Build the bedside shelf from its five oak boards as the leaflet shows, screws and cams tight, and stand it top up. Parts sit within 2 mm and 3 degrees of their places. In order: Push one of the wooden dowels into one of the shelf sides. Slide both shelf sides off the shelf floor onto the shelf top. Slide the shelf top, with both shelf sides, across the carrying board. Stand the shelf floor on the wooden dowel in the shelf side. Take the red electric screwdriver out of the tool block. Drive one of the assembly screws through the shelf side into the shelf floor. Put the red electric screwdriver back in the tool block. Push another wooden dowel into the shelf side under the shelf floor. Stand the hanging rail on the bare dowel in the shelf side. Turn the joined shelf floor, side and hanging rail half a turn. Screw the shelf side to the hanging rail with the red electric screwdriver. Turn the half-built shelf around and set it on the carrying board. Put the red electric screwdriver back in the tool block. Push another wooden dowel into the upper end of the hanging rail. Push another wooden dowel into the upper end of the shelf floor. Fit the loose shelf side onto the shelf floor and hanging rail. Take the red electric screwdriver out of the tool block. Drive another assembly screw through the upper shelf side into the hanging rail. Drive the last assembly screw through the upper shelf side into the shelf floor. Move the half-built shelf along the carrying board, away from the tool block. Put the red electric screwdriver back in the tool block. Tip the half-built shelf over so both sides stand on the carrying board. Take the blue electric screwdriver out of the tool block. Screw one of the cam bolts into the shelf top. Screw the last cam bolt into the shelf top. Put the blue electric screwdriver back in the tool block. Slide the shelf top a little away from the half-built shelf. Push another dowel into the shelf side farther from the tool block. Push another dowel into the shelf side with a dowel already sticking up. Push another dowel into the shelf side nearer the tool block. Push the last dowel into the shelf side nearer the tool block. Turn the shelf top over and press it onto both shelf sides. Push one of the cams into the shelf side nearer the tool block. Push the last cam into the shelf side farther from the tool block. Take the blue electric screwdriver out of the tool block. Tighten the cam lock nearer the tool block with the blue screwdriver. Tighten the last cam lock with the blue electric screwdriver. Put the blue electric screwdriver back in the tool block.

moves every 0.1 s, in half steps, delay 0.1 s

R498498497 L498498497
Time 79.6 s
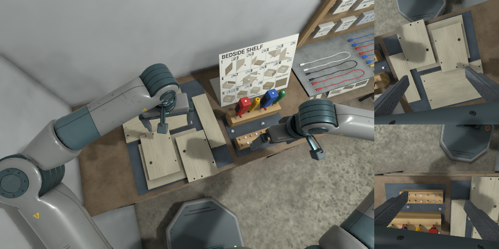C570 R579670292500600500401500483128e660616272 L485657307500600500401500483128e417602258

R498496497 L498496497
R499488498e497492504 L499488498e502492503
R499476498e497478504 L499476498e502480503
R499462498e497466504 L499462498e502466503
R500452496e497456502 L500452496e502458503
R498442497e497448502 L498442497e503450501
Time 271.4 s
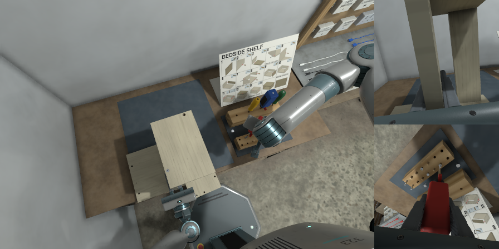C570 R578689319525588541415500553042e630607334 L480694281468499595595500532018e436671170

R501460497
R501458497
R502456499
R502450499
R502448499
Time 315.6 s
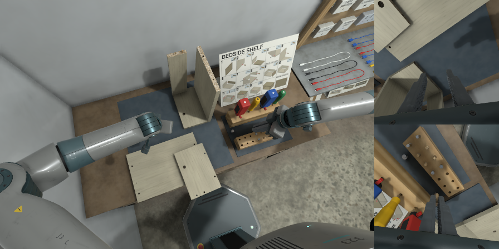C570 R578700321472595513452498412006e679616313 L473696321504594534401500512045e412596248

R439370555497512504500e453438547
R437370559498512505500e452434545
R436370561501512506500
R436370561503512505500
R435372564505514504500
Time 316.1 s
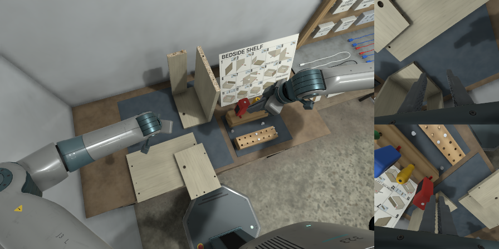C570 R564672335470594515444496417006e669602323 L473696321504594534401500512045e412596248

R434378570505516504500
R425392579504522503500
R417406586503528501500e398446544
R409424595501534497500e379450543 Le502496503
R403438601500538496500e364458540
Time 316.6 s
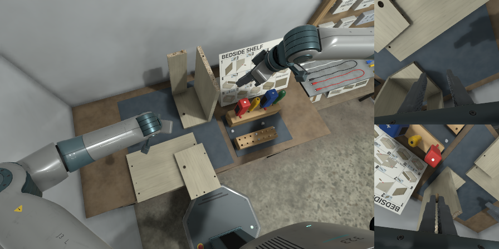C570 R547649352473594522430496428006e650590331 L473696321504594534401500512045e412595248

R400454604499544494500e351466533
R401464606499546494500e346470525
R406484606500548496500
R413500602503546496500
R430520583503540498500
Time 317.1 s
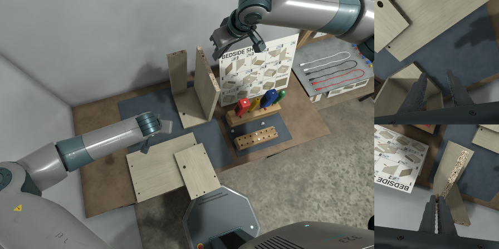C570 R525643376485596526410498456006e618584336 L473696321504594534401500512045e412595248

R450526562503532498500
R474522535
R493510516504508500500
hold
hold
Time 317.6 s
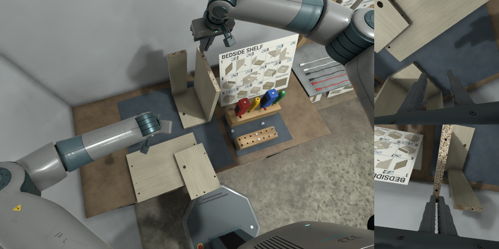C570 R518646384490595529405500469006e605586336 L473696321504594534401500512045e412595248

R504500500
R502502499
R502512499
R503520498
R506526499
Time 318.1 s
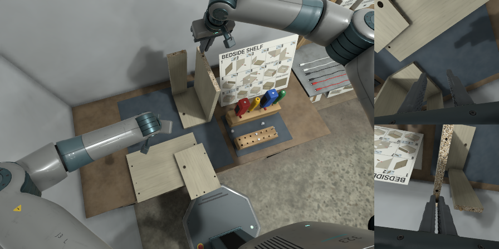C570 R518648384490595529405500469006e605587336 L473696321504594534401500512045e412595248

R506524499498500501500
R503522498
R502520499
R503520501e488508500
R503524501
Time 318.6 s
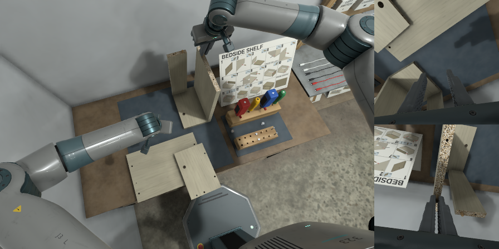C570 R518652384490595529405499469006e606590336 L473696321504594534401500512045e412595248

hold
hold
hold
hold
hold
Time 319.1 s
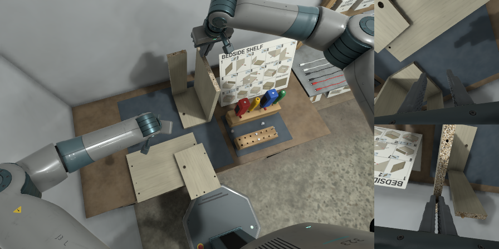C570 R518653384490595529405499469006e605590336 L473696321504594534401500512045e412596248

R503512501
R503508501
R504502500
R504498500500500500510
hold
hold
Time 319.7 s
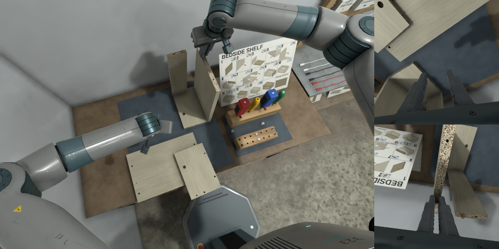C570 R518654384490595529405500469016e606590336 L473696321504594534401500512045e412595248

R503494496
R503484494
R503470494
R503468494
R504476495
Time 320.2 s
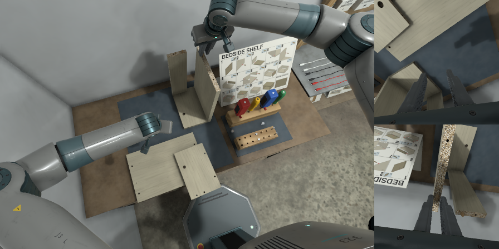C570 R519650384490595529405499469016e606588336 L473696321504594534401500512045e412595248

hold
hold
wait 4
R505498497
hold
hold
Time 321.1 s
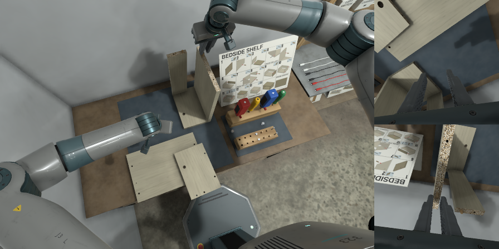C570 R519649384490595529405500469016e606587336 L473696321504594534401500512045e412595248

hold
R503498498500500500484
hold
hold
hold
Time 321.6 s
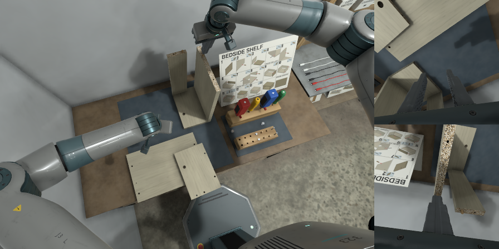C570 R519649384490595529405500469000e607587336 L473696321504594534401500512045e412595248

R503500496
R502508499
R502518499
R502524499
R502526499497500499500
R503534501
R503544501
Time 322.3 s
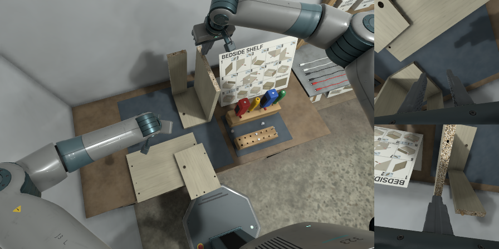C570 R519651384490595529405499469000e606589336 L473696321504594534401500512045e412595248

R503550501496500497500
R503554501
R501552502
hold
hold
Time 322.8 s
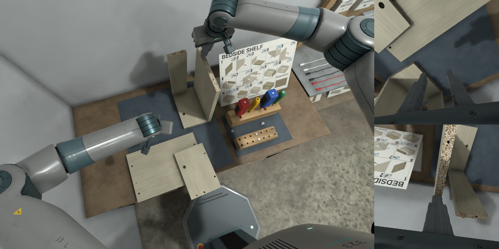C570 R519653384490595529405500469000e605591336 L473696321504594535401500512045e412596249

hold
R503534501
R502522499497500499500e498504501
R503508498
R503498496500500500500
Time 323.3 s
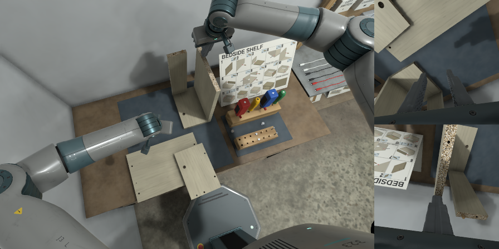C570 R519653384490595529405500469000e606590336 L473696321504594534401500512045e412596249

R503496496
hold
hold
hold
hold
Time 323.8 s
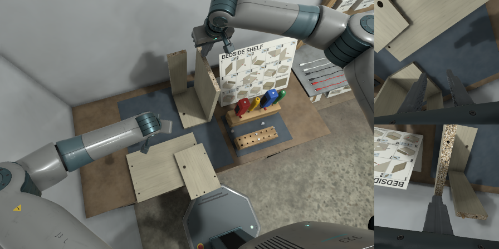C570 R519653384491595529405500469000e606589336 L473696321504594534401500512045e412595248

R503478498 L524508489500502496485
R503458498 L547520478499502489500
R503444498 L578534463499504482500
R503446496 L602544452501504477500
R503462496 L620550444501506469500e510570501
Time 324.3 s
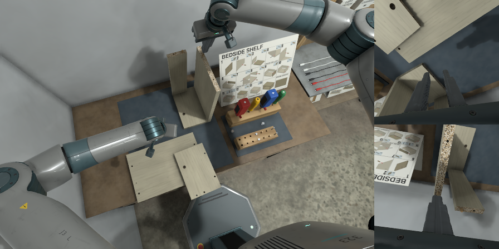C570 R519646384490595529405500469000e606586336 L481700318511593534401507514030e412599249

L631552440502506462500e511580496
L638546439502504455500e510588485
R502498499 L644538437503502448500e508596473
L647520435504500438500
L648502433505500431500
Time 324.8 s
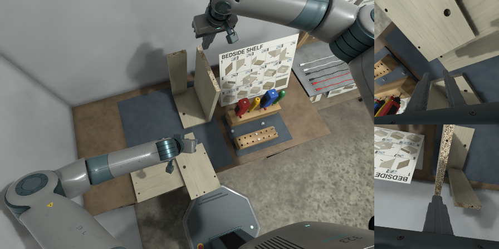C570 R519643384490595529405500469000e606584336 L514711304545583535410541517030e415621245

L636484432507496427500
L624470435510494428500e508612408
L605462434509492435500e513612396
L585460436510490444500e520610385
L572462436509488451500e528610374
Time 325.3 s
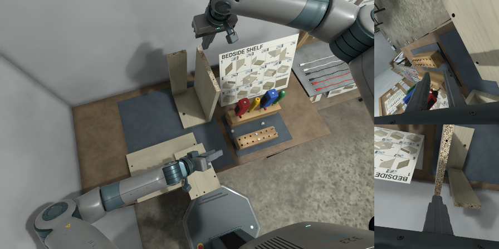C570 R519643383490595529405500469000e606584336 L540705290577550541440578517030e417646224

L560466439509486456500e537604367
L545474438510484460500e543594361
L532480438508480466500e548580356
L525484438507480468500e553570353
L521486440507480471500
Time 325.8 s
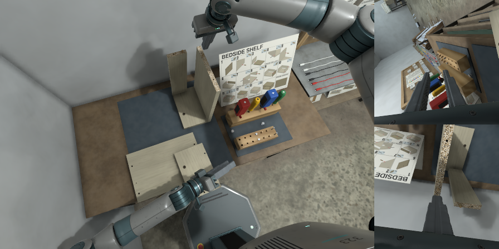C570 R519643383490595529405500469000e606584335 L550700277582524553463591517030e426666194

L511492441506478474500
L499500441505474476500
L491506439504472479500
L488508438503472480500
L476514438503468480500e573496360
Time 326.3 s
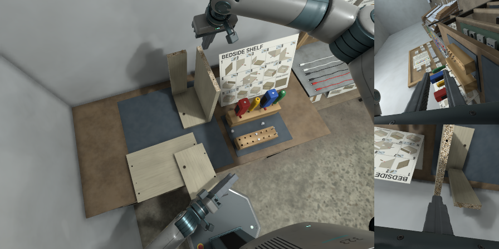C570 R519643383490595529405500469000e606584336 L549700264574507567477596514030e441673161

L458526434502460478500e571484361
L437536430501452477500e573474365
L415550426497444479500
L397558427495438480500
L382566429493436479500
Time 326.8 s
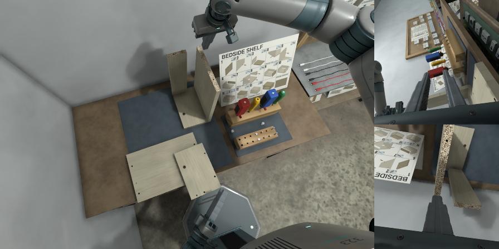C570 R519643383490595529405500469000e606584335 L535708249546498589489599508030e457667132

L376570434491436480500
L389578445493442483500
L409582457493452488500
L442580475495470491500
L471572489497484495500
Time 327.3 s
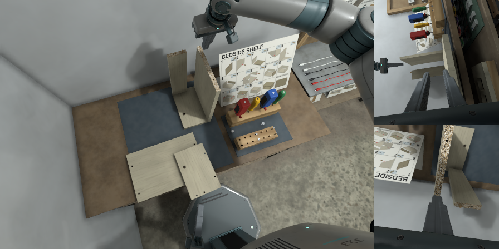C570 R519643383490595529405500469000e605584335 L513725237510500600499600500030e473665120

L490548499
hold
hold
hold
L502500499
hold
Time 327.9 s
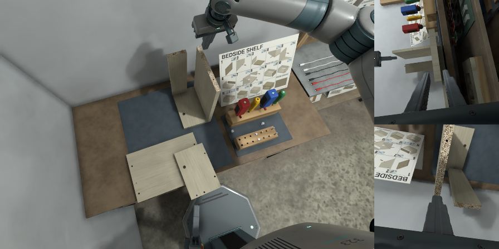C570 R519643383490595529405500469000e605584335 L511731237507500600500600500030e475668123

L502500508
L505500525
L505500545501498502500
L505500562
L506498572
L507498574
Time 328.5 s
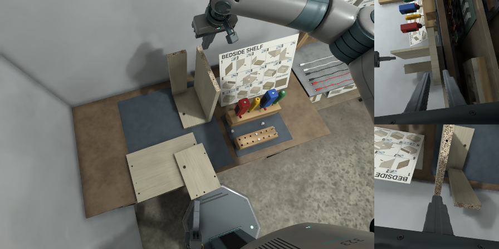C570 R519643384490595529405500469000e605584335 L512731245506500600500600500030e477672127

L508498571
L508498562
L506498547
L503500526
hold
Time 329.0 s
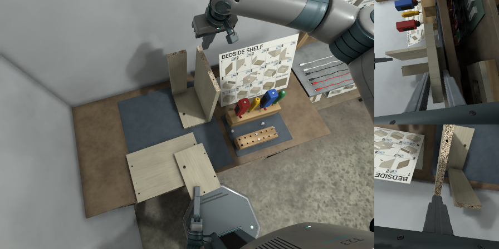C570 R519643384490595529405500469000e605584335 L513731259506499600500600501030e480677133

hold
L502498499498500501470
hold
hold
L502500499500500500500
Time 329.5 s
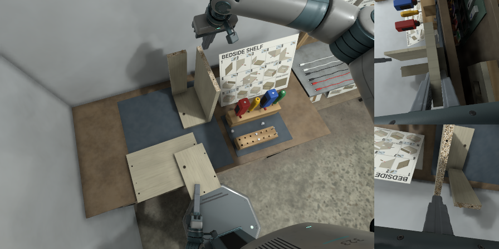C570 R519643383490595529405500469000e606584335 L513731260506500600500600500017e480677133

hold
hold
L502476499
L502452499
L497422499
L491408505505496497500
